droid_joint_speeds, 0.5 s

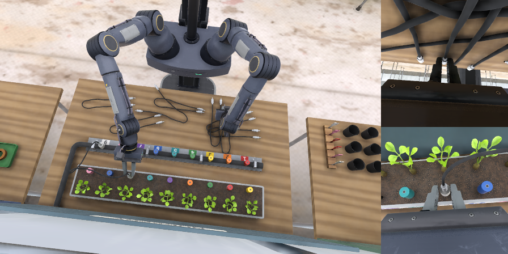R joints 10 58 21 69 -80 28 51, 750 -197 937, 68 0 -74, 0 -100 0, 24. L joints 7 59 -1 93 -20 74 14, 336 226 818, -71 0 -71, 1 -100 -1, 10. Torso joints 542. Base. Camera 891 38 1957, -35 1 -94, -10 99 5

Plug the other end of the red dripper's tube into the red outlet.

[0.00, -0.06, -0.01, 0.07, -0.01, 0.00, 0.03, 0.78, 0.00, -0.49, 0.17, 0.03, 0.03, 0.13, -0.15, 1.00, 0.000, 0.000, 0.000, 0.000]
